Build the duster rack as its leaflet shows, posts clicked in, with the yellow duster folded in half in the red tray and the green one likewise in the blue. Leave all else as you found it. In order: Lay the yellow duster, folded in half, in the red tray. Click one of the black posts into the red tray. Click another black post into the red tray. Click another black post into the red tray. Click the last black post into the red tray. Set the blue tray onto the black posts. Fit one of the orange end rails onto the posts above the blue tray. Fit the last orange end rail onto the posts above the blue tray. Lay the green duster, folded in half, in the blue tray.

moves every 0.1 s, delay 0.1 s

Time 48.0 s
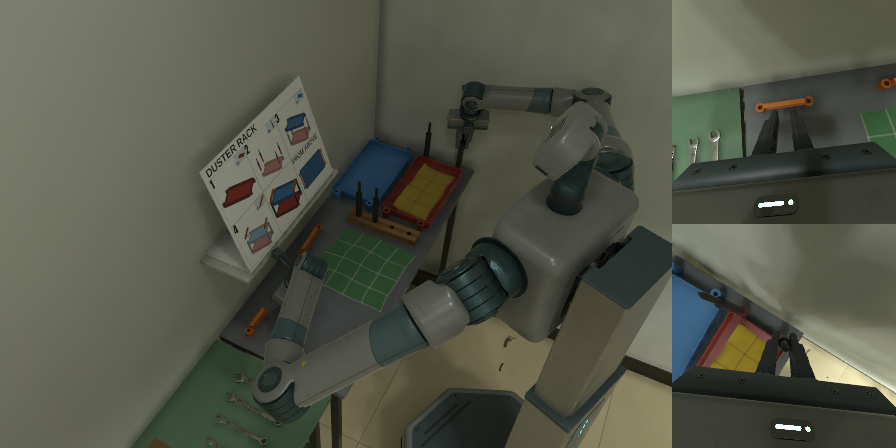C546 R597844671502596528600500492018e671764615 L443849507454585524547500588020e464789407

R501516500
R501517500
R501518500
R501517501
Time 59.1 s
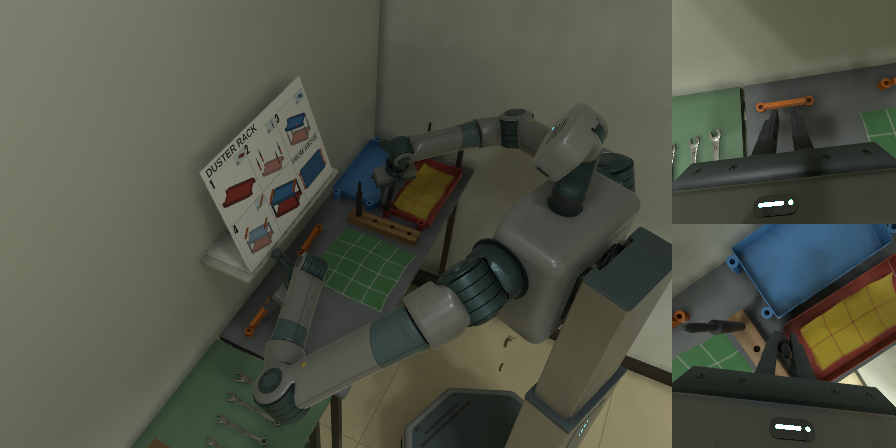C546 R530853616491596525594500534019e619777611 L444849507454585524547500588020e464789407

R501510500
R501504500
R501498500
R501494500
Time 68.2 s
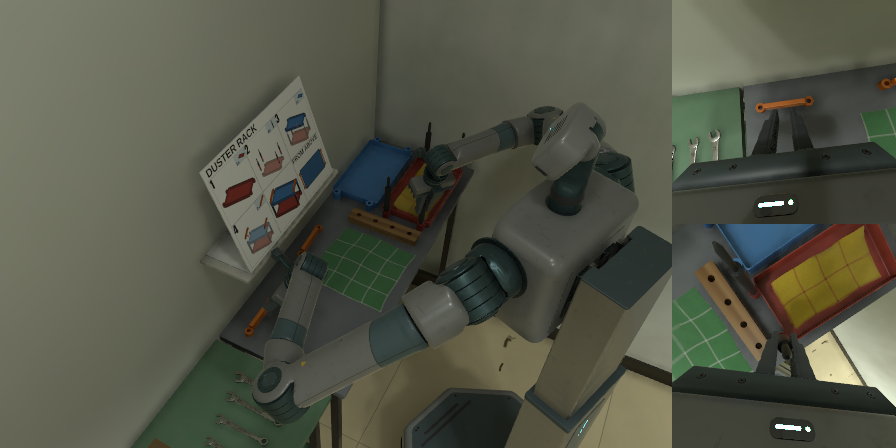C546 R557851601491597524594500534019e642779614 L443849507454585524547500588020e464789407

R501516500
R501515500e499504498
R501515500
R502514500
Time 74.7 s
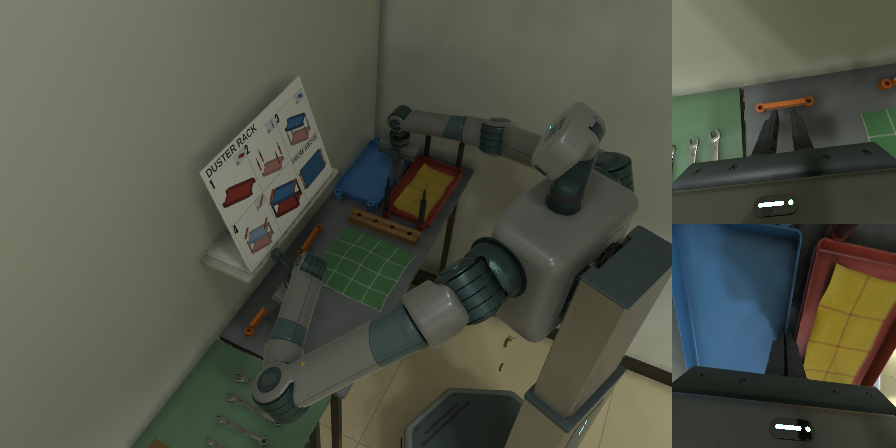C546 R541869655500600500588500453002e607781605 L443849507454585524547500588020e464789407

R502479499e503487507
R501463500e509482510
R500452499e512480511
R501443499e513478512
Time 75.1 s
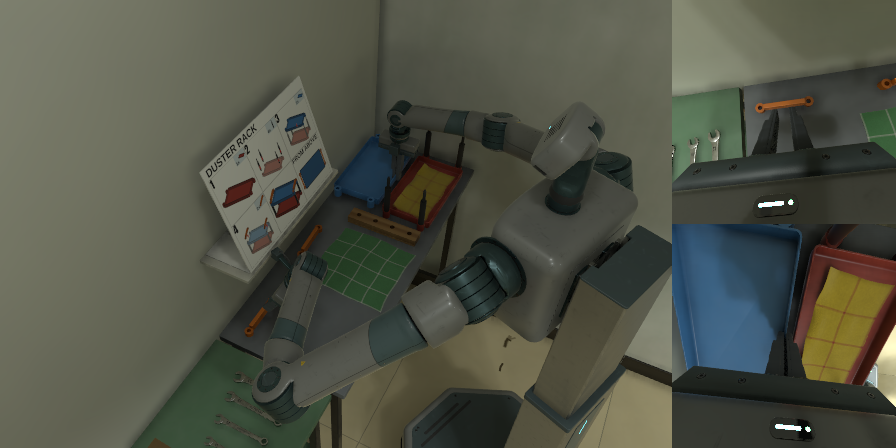C546 R541861655501600500588499453002e610776608 L443849508454586524547500588020e464789407

R501438499e511474512
R501437500e509471511
R501436500
R501437499
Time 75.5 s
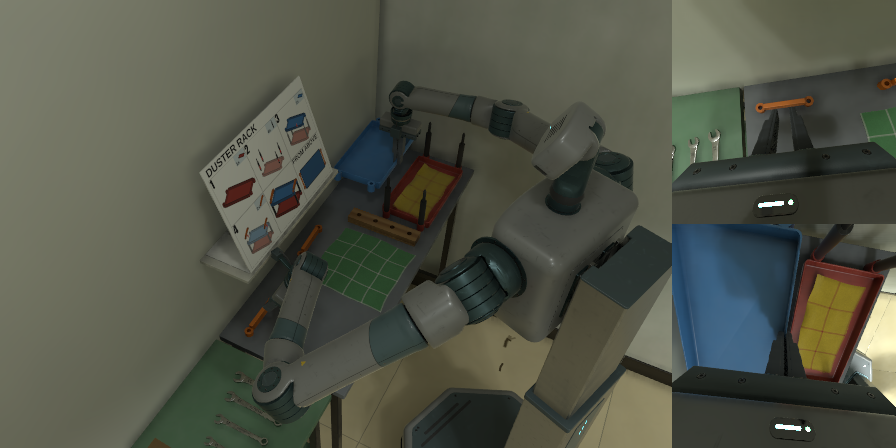C546 R541841656501600500588499453002e615768612 L443849507454585524547500588020e464789407

R501439499
R501448499
R502460499
R501475499
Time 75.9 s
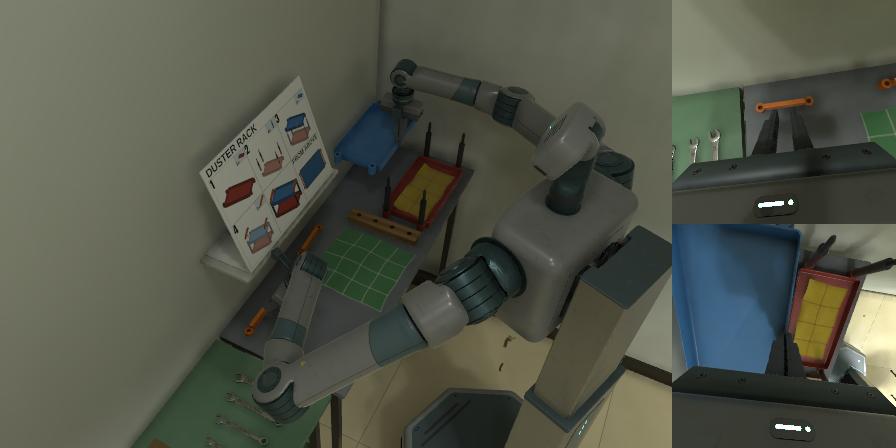C546 R541825655501600500588499453002e616760615 L443849507454585524547500588020e464789407

hold
hold
hold
R501498499501500501500
hold
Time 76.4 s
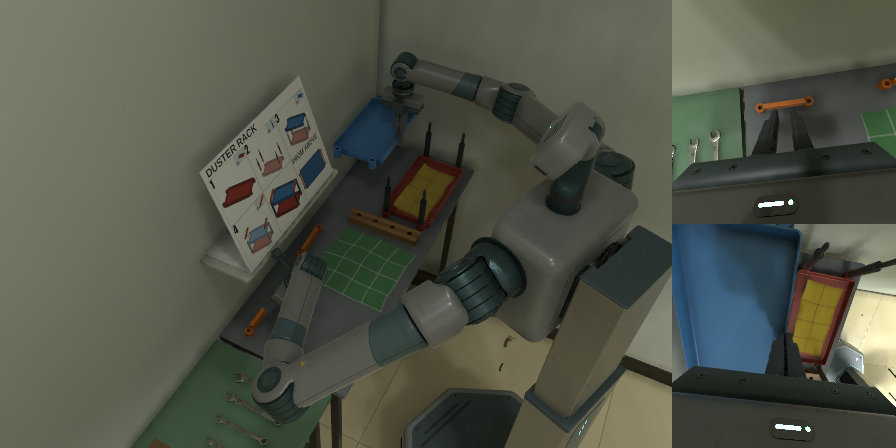C546 R541822655501600499588499453002e616758615 L443849508454586524547500588020e464789407

hold
hold
R509499494
R519499489500501501500
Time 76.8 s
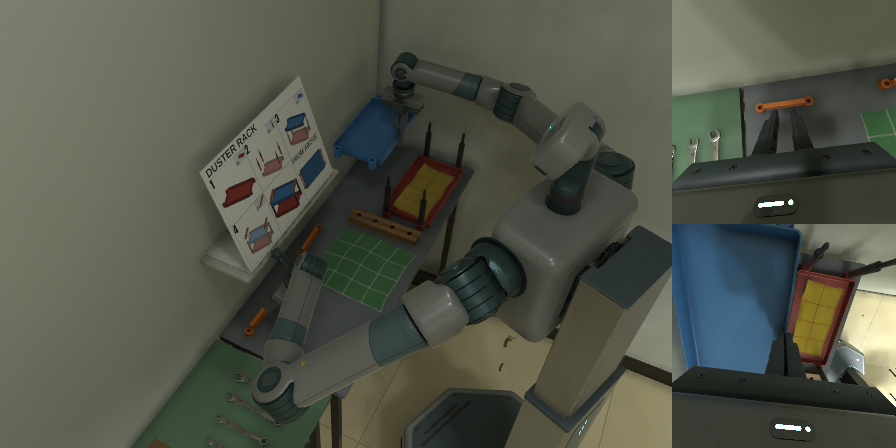C546 R541822655501600500588500453002e617759615 L443849508454585524547500588020e464789407

R530499483e537505508
R538498479
R543498476
R545498474
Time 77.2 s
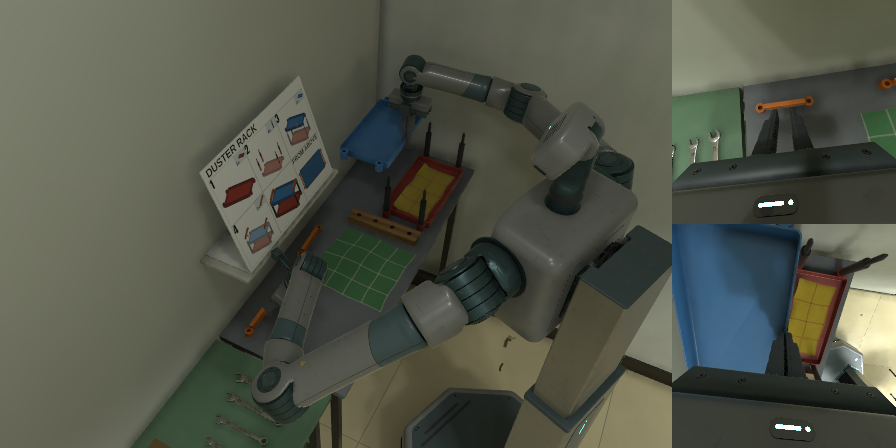C546 R550822650500600501588500453002e631761618 L443849508454586524547500588020e464789407

R545499474
R544498474499501500500
R545499474
R544498474
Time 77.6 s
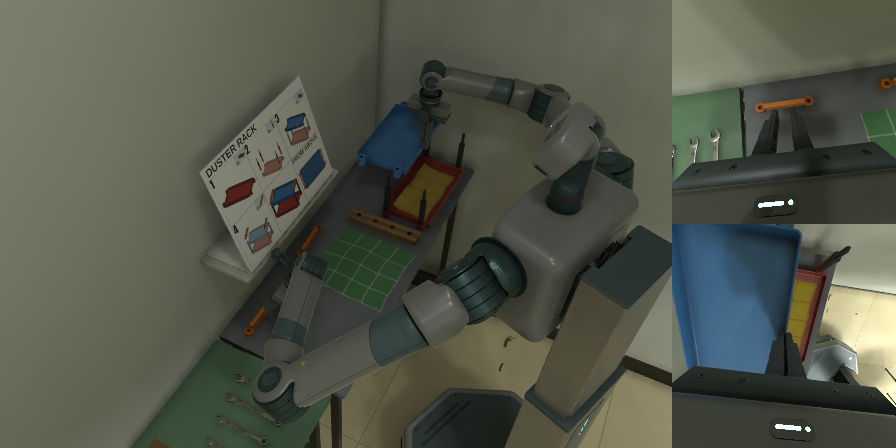C546 R564822643500600500588500452002e647763618 L443849507454586524547500588020e464789407

R544498474500501500500e545498497
R542498475
R536498478
R529499483
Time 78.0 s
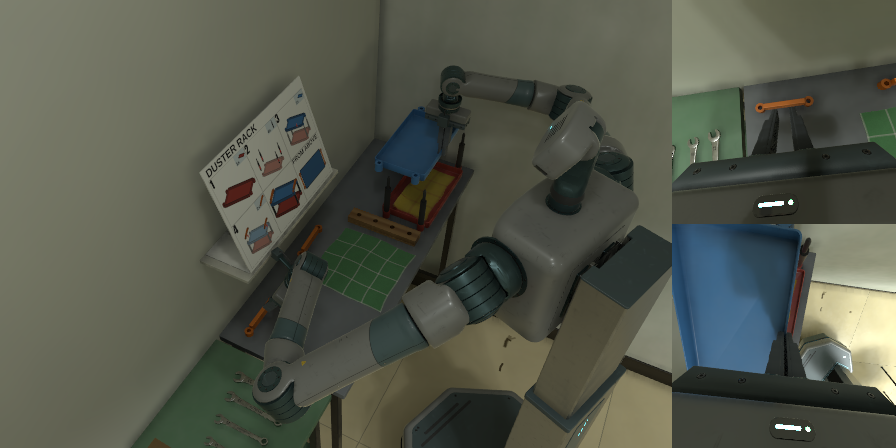C546 R577821635500600500587500451002e662762617 L443849508454585524547500588020e464789407

R518498489
hold
hold
hold
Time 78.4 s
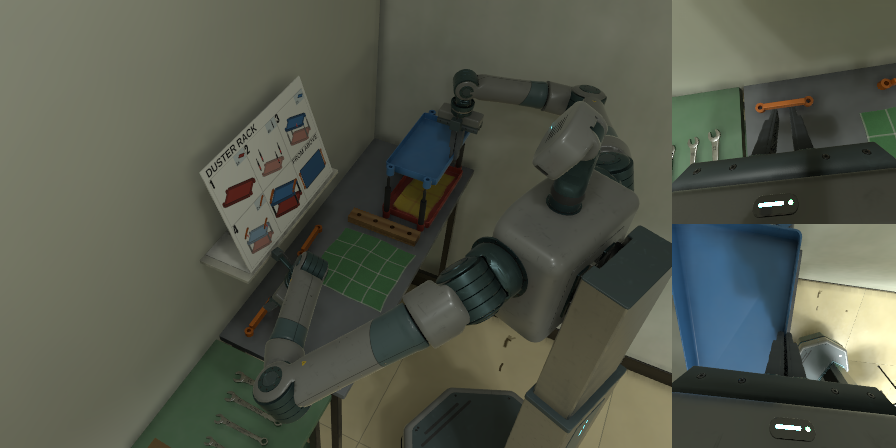C546 R583821632500600500587500451002e667762616 L443849508454585524547500588020e464789407

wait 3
R500499499
hold
hold
R498505499
R497512499
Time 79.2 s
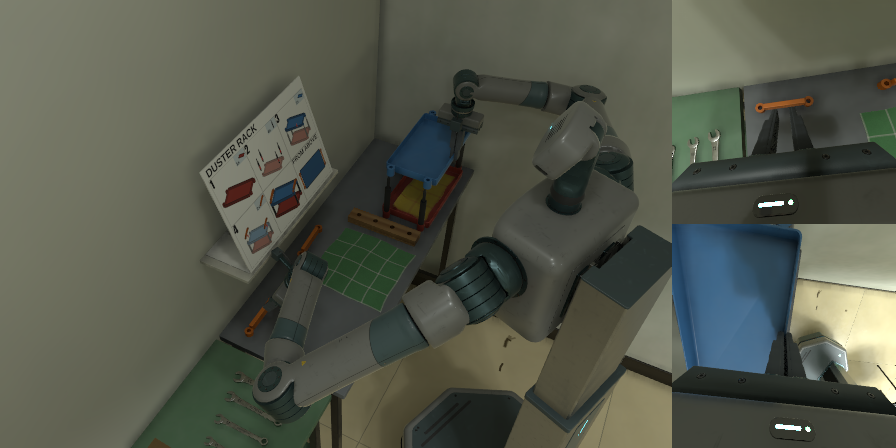C546 R583822631500600500587500451002e666762616 L443849508454585524547500588020e464789407

R497518498
R499521499
R500524499
R501527499
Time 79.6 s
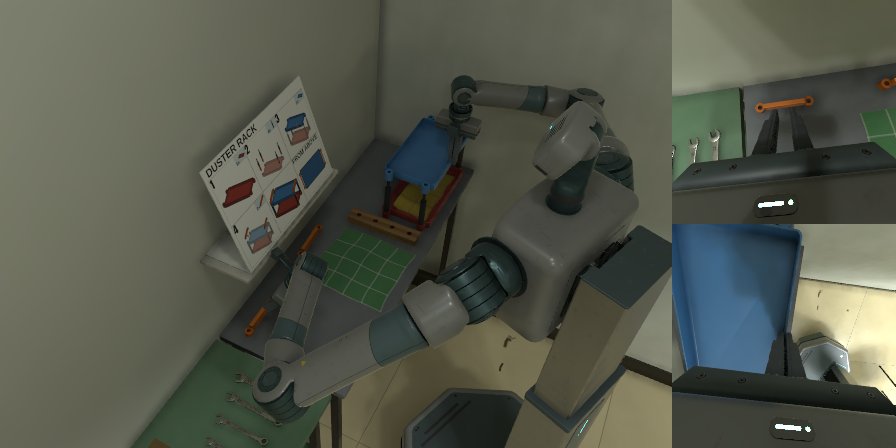C546 R582828631500600500587500451002e666765616 L443849508454586524547500588020e464789407

R501527499
R501523499
R501514499
hold
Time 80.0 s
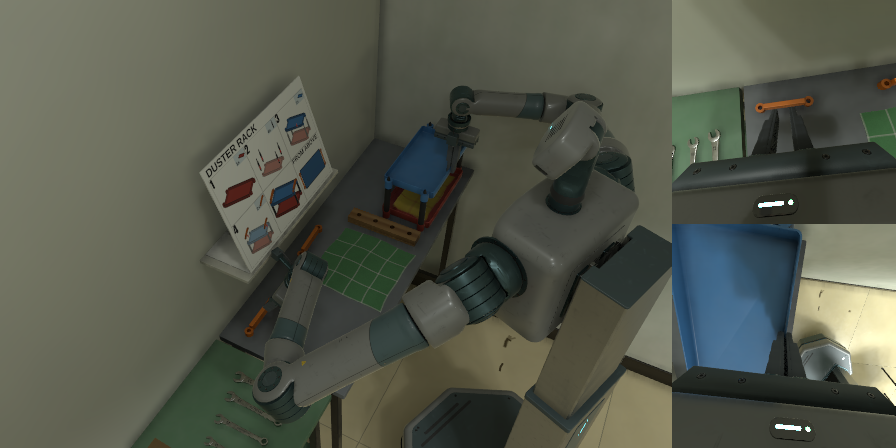C546 R582837631500600500587500451002e666768615 L443849508454586524547500588020e464789407

hold
R501500499
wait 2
R501500499500500500522
hold
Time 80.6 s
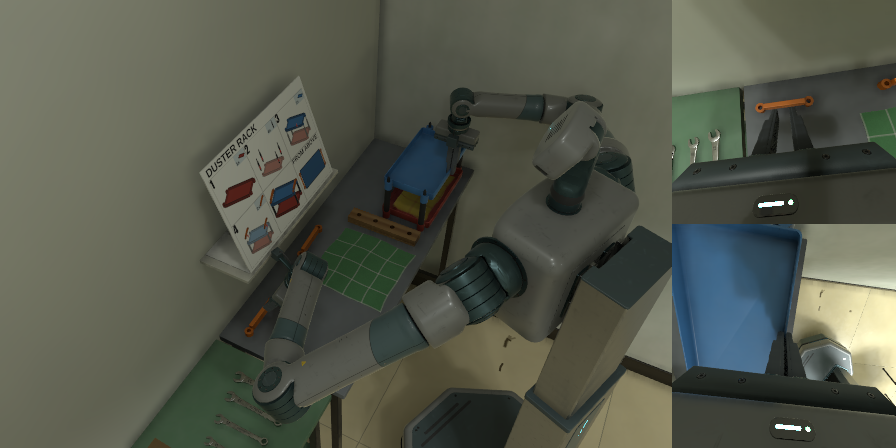C546 R582837631500600500587500451003e666769615 L443849507454585524547500588020e464789407

R500500499
hold
R500493499
R501483499
R496470497501498500500
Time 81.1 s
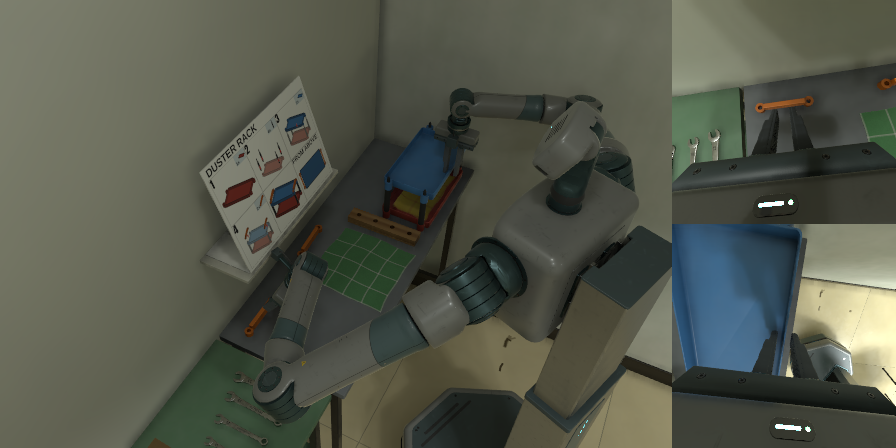C546 R582837631500600500587500451024e666768615 L443849508454585524547500588020e464789407

R488459493502495501500e490484506
R475459487504490501500e479483508
R462468481507485502500e469491507
R452478477508480502500e459497506
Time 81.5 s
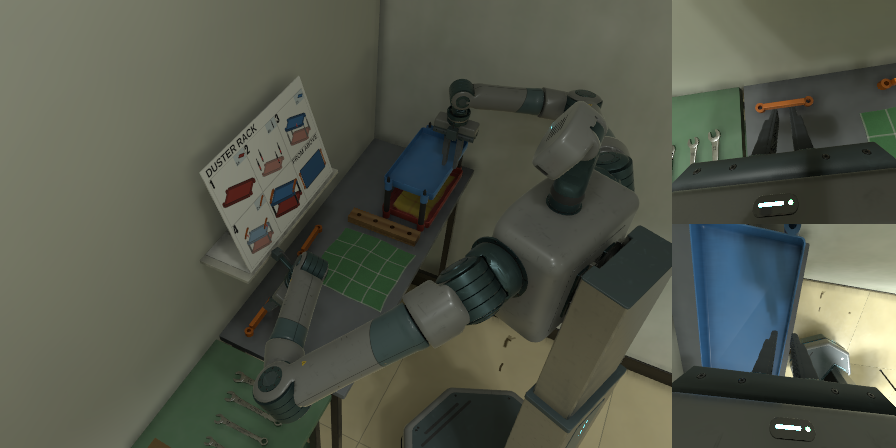C546 R578825629499600503590502457024e661764617 L443849508454585524547500588020e464789407

R446485474509478503500e455499505
R444487473510477503500e452501503
R444488472510477503500e453499502
R444489473510478504500
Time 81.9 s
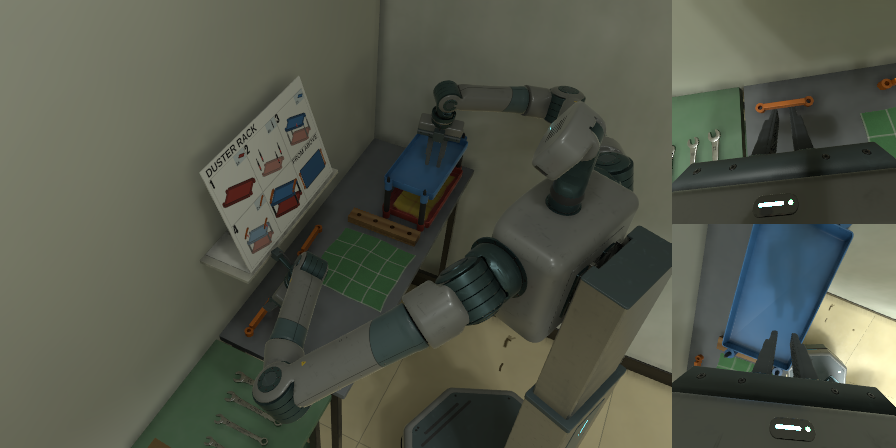C546 R561820621494599512598508480024e647764618 L443849508454586524547500588020e464789407

R445492473510478504500
R446496473509477504500
R446499473509477503500
R446503474510477503500
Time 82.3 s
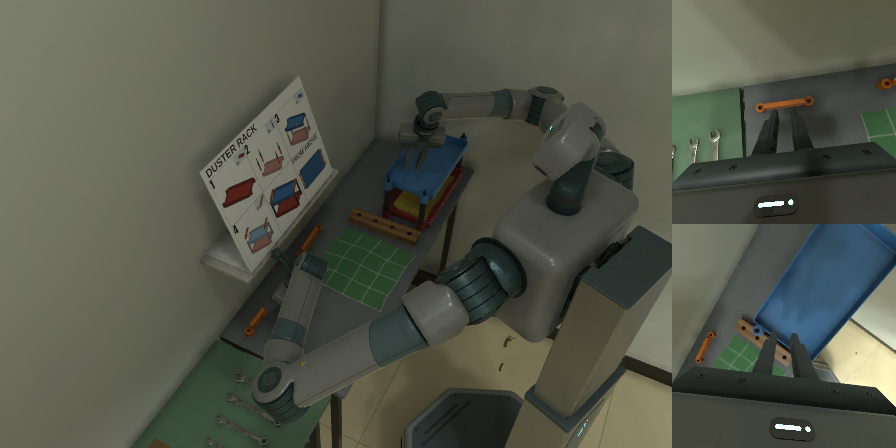C546 R543818613487597520599512505024e633764617 L443849507454585524547500588020e464789407

R447508474510477503500
R448512474510477504500e460507490
R449516474510477504500e463508489
R450519475510477504500e465510488
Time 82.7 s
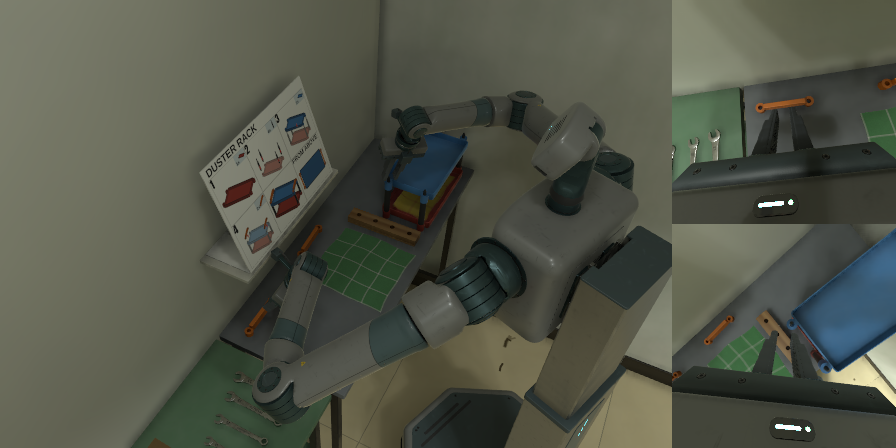C546 R526821605478594526594513531024e619766614 L443849507454586524547500588020e464789407

R451523475509477504500e466513486
R452527475509477504500e468515485
R452530475509478504500
R452532475510477504500
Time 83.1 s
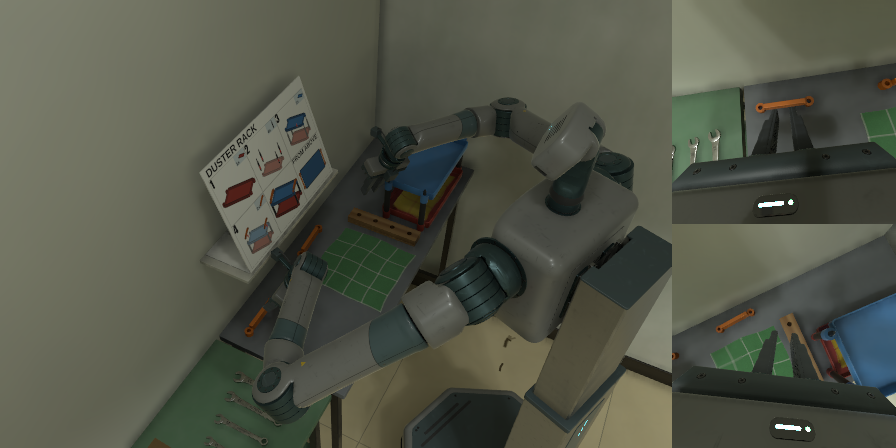C546 R510829597468590528583512555024e609770610 L443849507454586524547500588020e464789407

R453534475510477504500
R453534475510477504500
R453534475510477504500e471517479
R455533476509478504500e471515479
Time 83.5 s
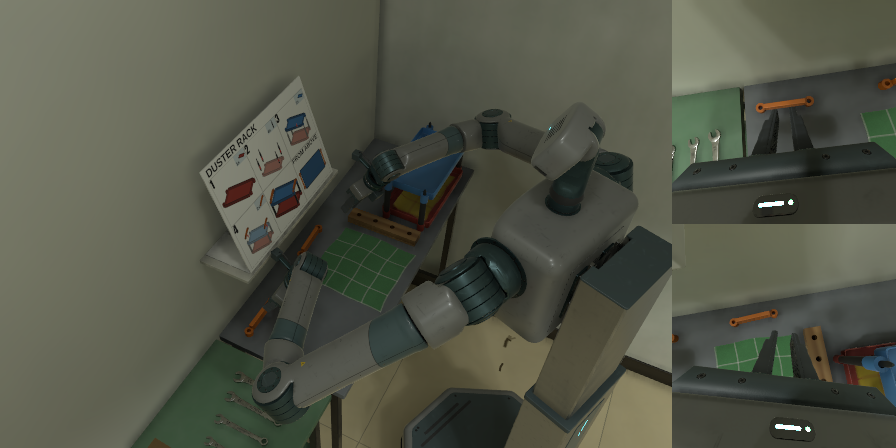C546 R494840589458586528566508575024e599776603 L443849507454586524547500588020e464789407

R457531477509479504500e473513479
R463526480508482503500
R471521484506485503500
R481514489504490502500
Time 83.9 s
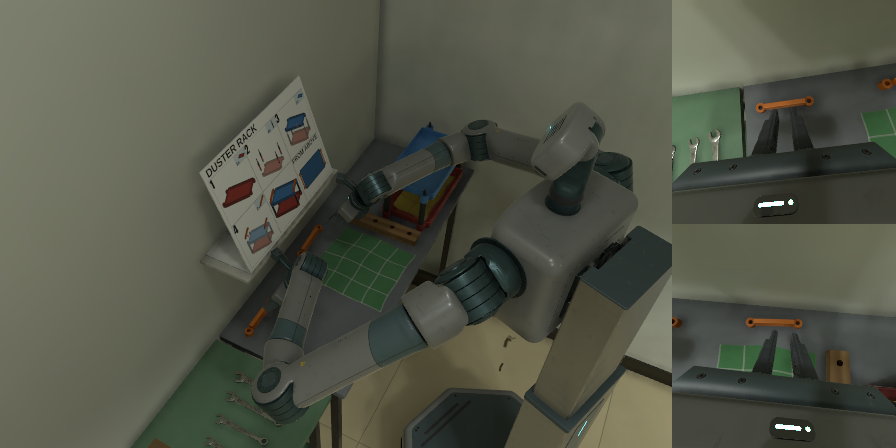C546 R480850581449582526547502588024e591780597 L443849507454585524547500588020e464789407

R490507494
hold
hold
hold
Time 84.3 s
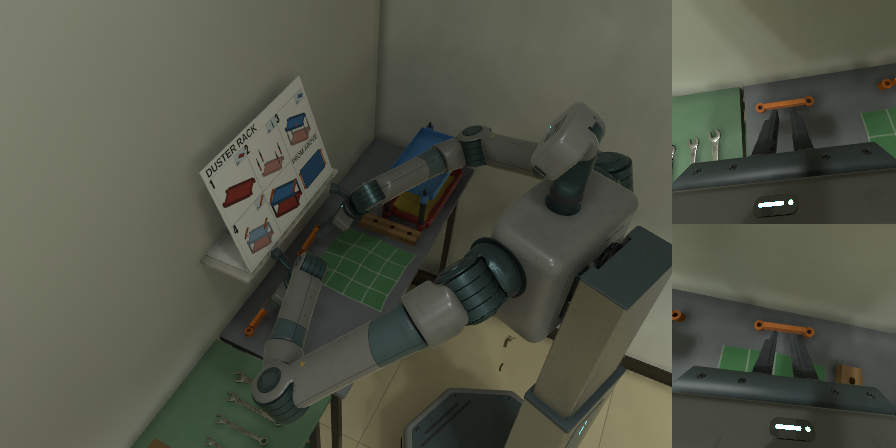C546 R476853579446580525541500591024e590781595 L443849507454586524547500588020e464789407

hold
hold
hold
R502499501
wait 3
R497505502500500500540
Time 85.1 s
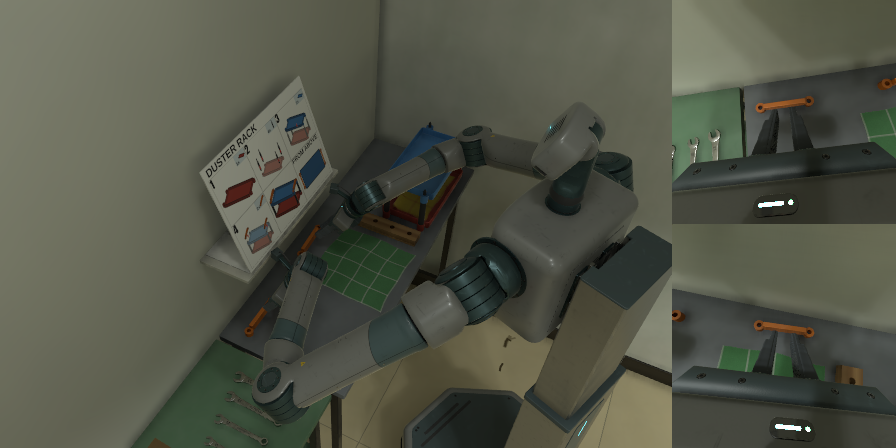C546 R477853580446580525541500591024e590781596 L443849507454586524547500588020e464789407

R494510504500500500540
R494510504500500500540
R496507502500500500540
R495508503500500500540
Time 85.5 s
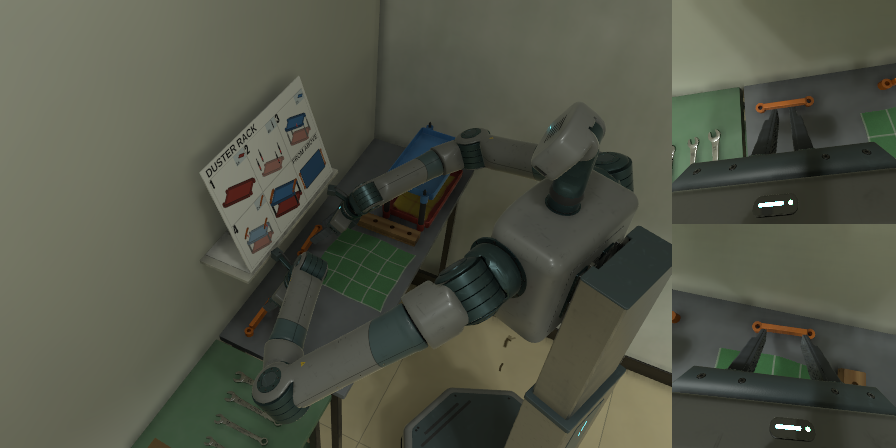C546 R474856581446581524541500591094e589782594 L443849507454586524547500588020e464789407

R493512504500500500526
R490516506
R489518505
R489517505
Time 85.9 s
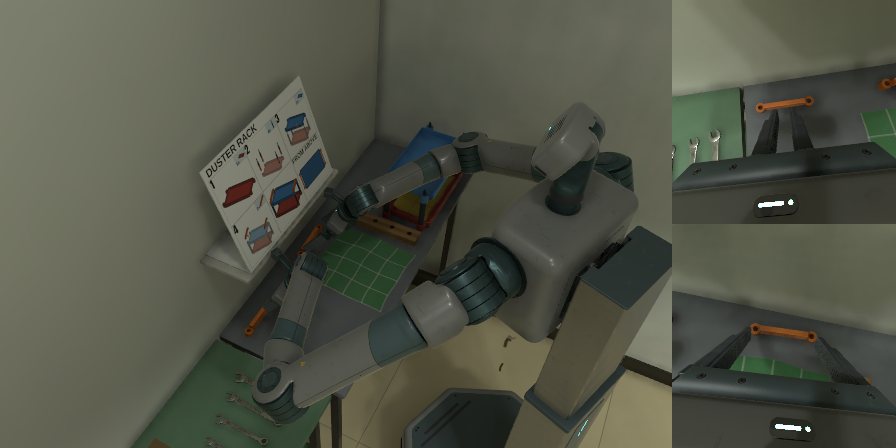C546 R471860582446581524541500591120e586785591 L443849507454585524547500588020e464789407

R490515505
R494510503
hold
hold
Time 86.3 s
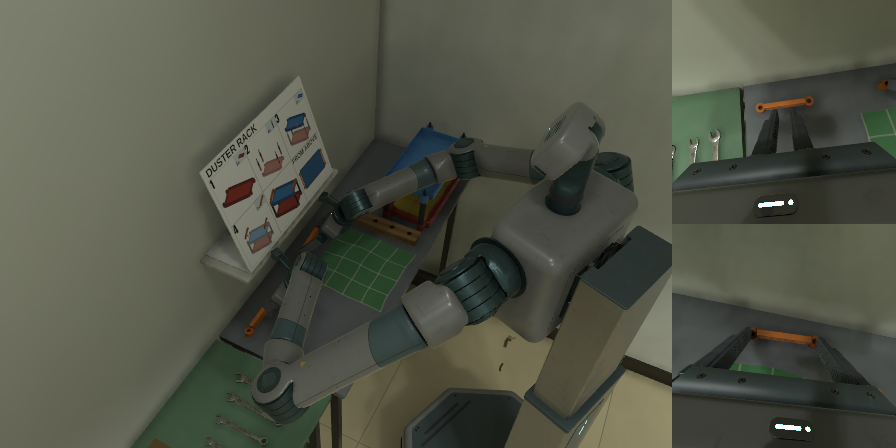C546 R468864583446581524541500591120e584787588 L443849507454586524547500588020e464789407

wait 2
R501499500500500501460
R501499500500500501460
R501499500500500501460
R501499500500500500490
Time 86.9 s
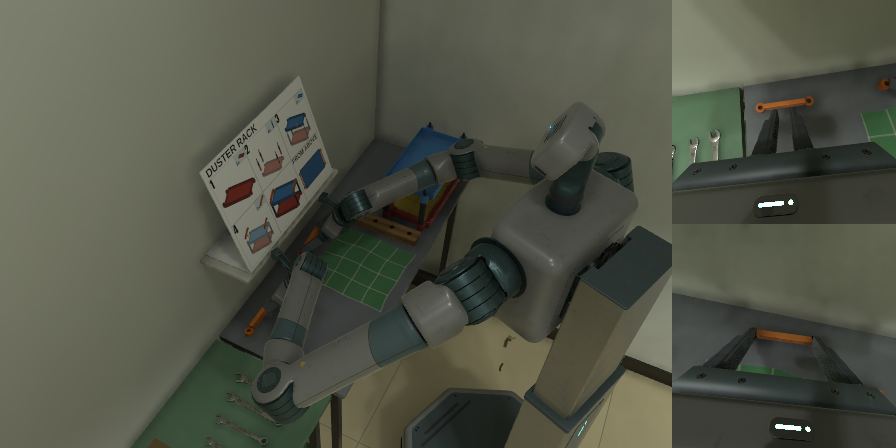C546 R468865584446580524541500591103e585787588 L443849507454586524547500588020e464789407

R501499500500500500490
R501499500500500500490
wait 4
R505488500e500493505
R509477501500501500500e504486511
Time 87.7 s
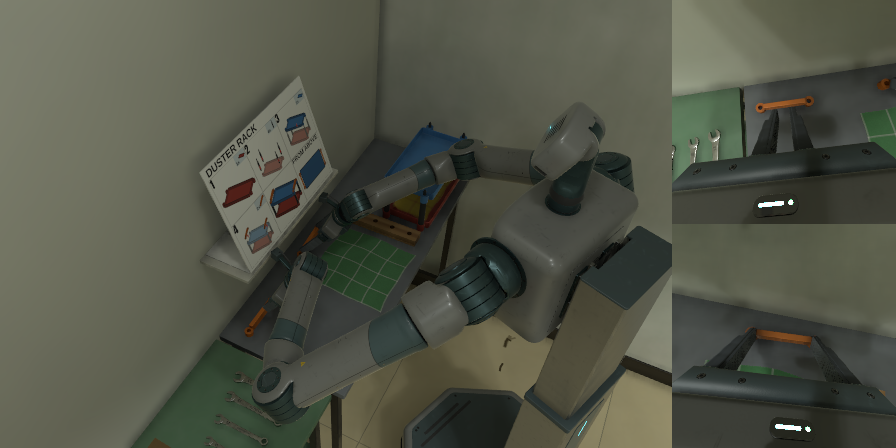C546 R469864583446580524541500591103e585787588 L443849507454586524547500588020e464789407

R519465511500506500500e511481519
R528459521500511500500e517481523
R537457534500516500500e523481526
R542457541500520500500e525482525
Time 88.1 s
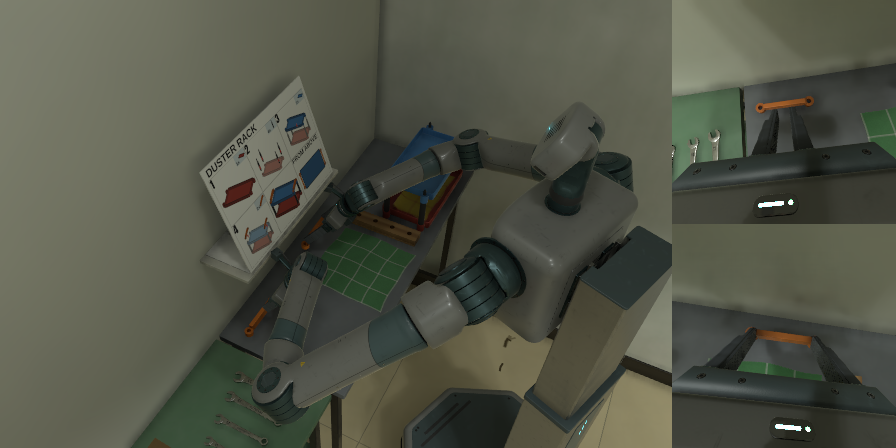C546 R476853589448580530550500587103e590781595 L443849507454586524547500588020e464789407

R545458546500522500500e526481524
R546459547500523500500e527481523
R547459548500523500500e524480521
R547458548500523500500
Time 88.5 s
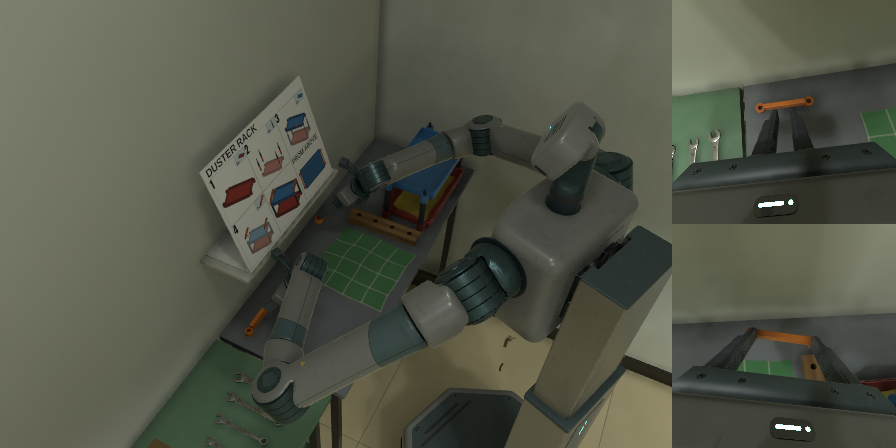C546 R489840603457580541569500572103e599775603 L443849507454586524547500588020e464789407

R548459547500523499500
R548459547500523500500
R550462547500523500500e525481516
R551464547500523500500e524480515
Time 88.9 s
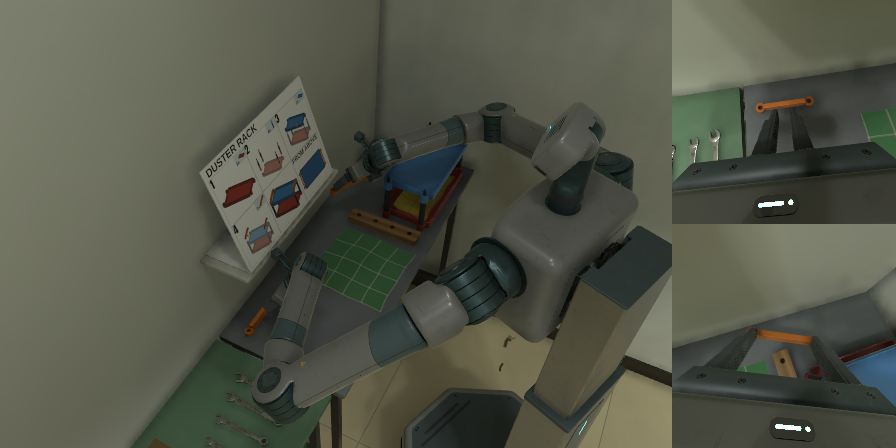C546 R504828618468581550585501553103e607769609 L443849507454586524547500588020e464789407

R554467548500524499500e525481514
R556471547500524499500e525485512
R558476546500524500500e527488511
R560479546500524500500e529490510
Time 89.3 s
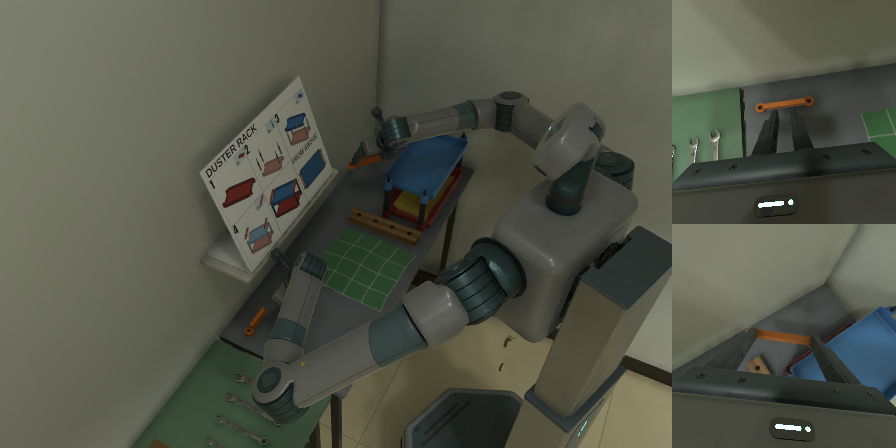C546 R521818634482581556596500529103e616763614 L443849507454586524547500588020e464789407

R562484546500524500500e529492509
R563487545500524500500e530493508
R564492544501524500500e530495507
R565495542501523500500e530497506
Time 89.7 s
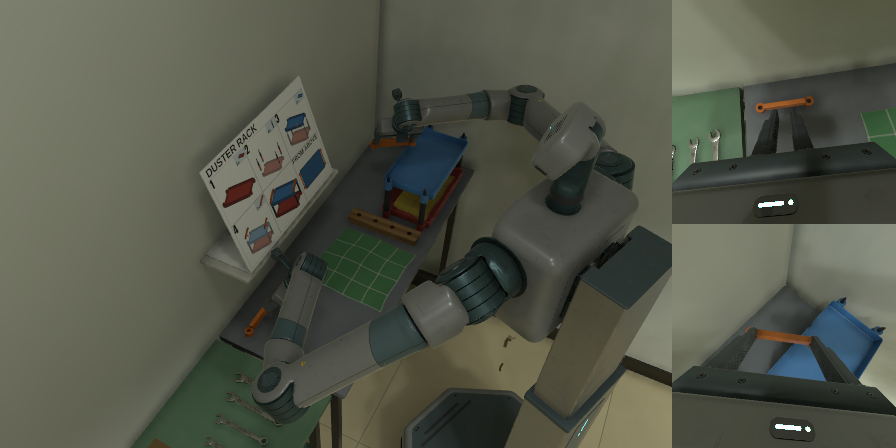C546 R540814648497581559600501503103e627761617 L443849507454585524547500588020e464789407

R566499541500523499500e530497505
R566501540500523499500
R566503540500523500500
R565503539500523500500
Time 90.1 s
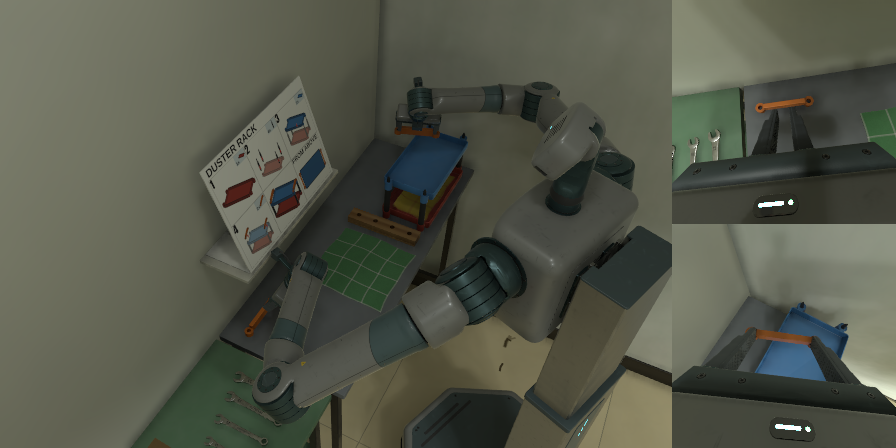C546 R560814662513581557598500478103e637760619 L443849507454585524547500588020e464789407

R563503537500522500500
R558503534500520500500e521498501
R548502528501516500500
R536501521501512500500
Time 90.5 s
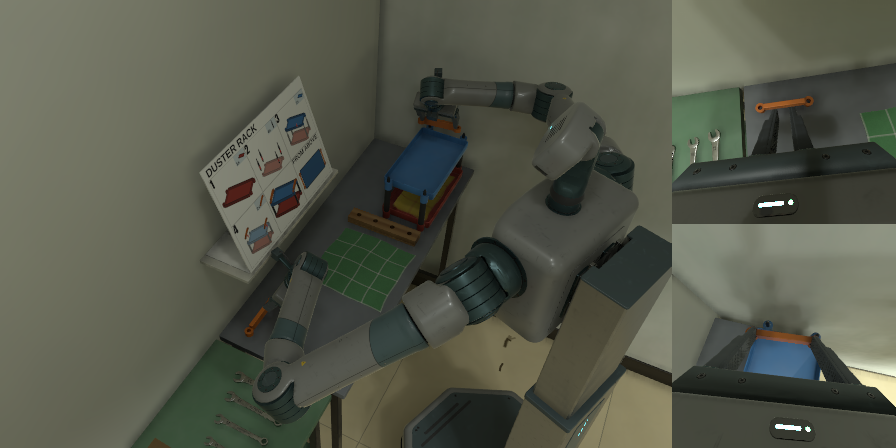C546 R579816673525581553590500457103e645760619 L443849508454585524547500588020e464789407

R522500512
hold
hold
hold
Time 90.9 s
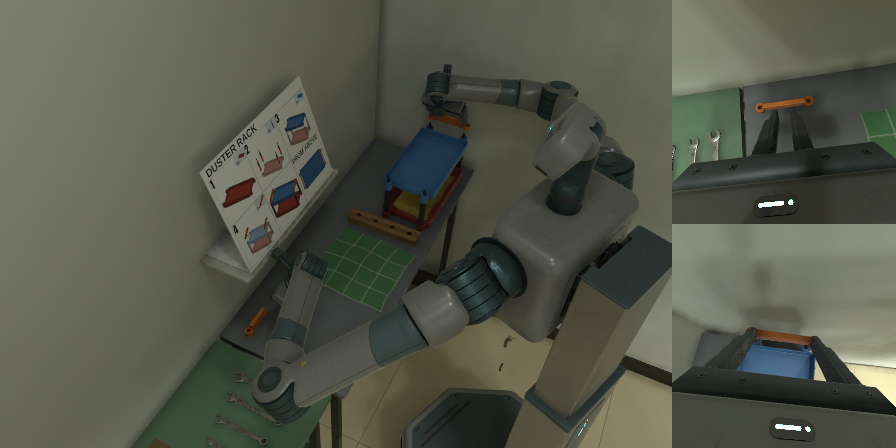C546 R584816676528581552588500452103e647760619 L443849508454585524547500588020e464789407

hold
R500505499
R498511500
R498517500
R499520500
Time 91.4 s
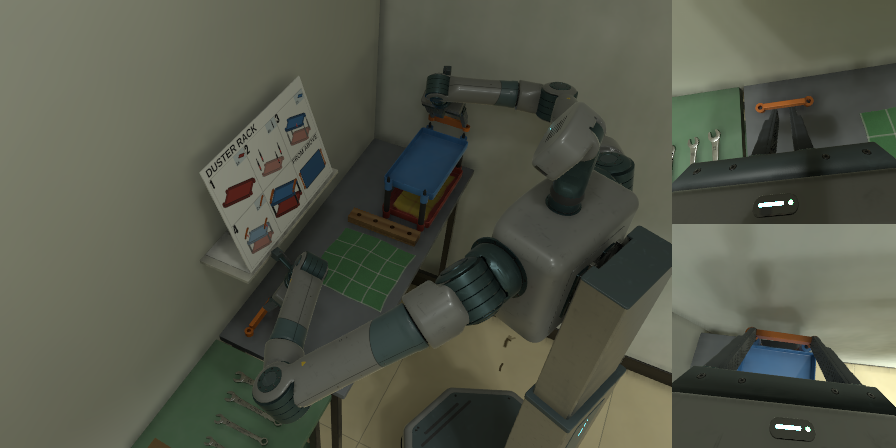C546 R584819677528581552587500451103e647761619 L443849508454585524547500588020e464789407

R500520499
R500519499500500500500
R501513499
hold
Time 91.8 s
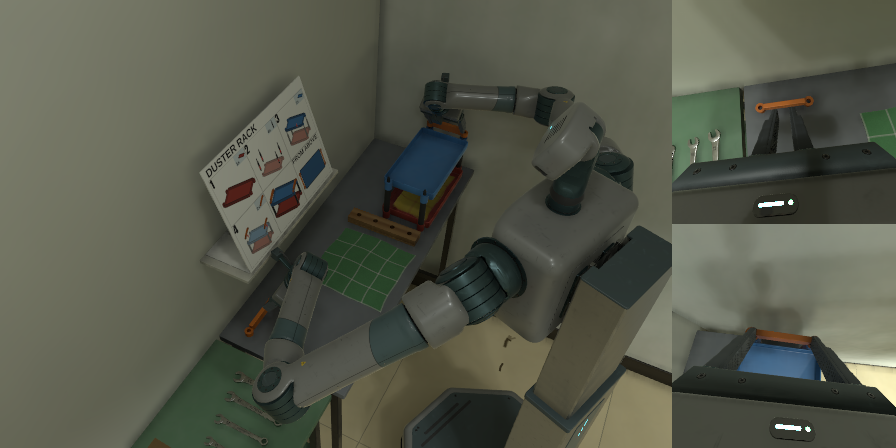C546 R583825677529581552587500451103e646765618 L443849507454585524547500588020e464789407

hold
hold
R501500499500500500518
hold
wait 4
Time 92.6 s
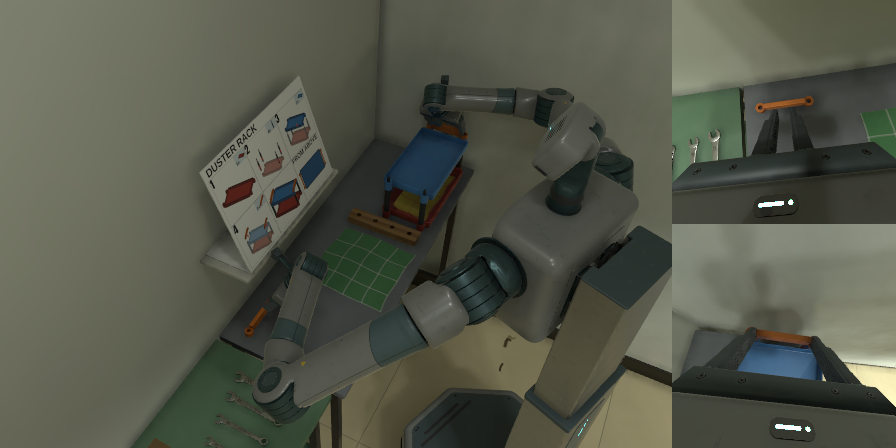C546 R583826677529580552587500451103e646765618 L443849507454585524547500588020e464789407

hold
hold
R501497499 L500500499
R499493496 L499503500
R497487492 L497507500
